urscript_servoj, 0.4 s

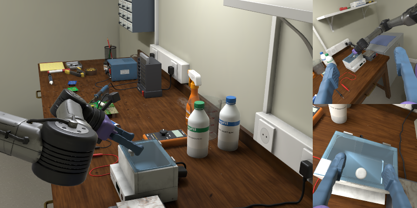R joints 46 67 -61 113 -162 83 91, 533 -465 956, 59 -53 -61, -67 -74 0, 67. L joints 40 33 -16 125 -70 67 -24, 376 74 1238, -3 -99 -11, -100 3 1, 100. Torso joints 277. Camera -282 -960 1418, 83 43 -34, 46 -89 0
servoj([0.8050, 1.1633, -1.0663, 1.9650, -2.8268, 1.4421, 1.5843]) # right
rq_move(83) # right
servoj([0.7048, 0.5703, -0.2727, 2.1836, -1.2275, 1.1638, -0.4118]) # left
rq_move(0) # left
set_torso([0.277])

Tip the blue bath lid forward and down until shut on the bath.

servoj([0.8292, 1.3651, -1.0015, 2.1767, -2.6951, 1.3222, 1.4507]) # right
rq_move(50) # right
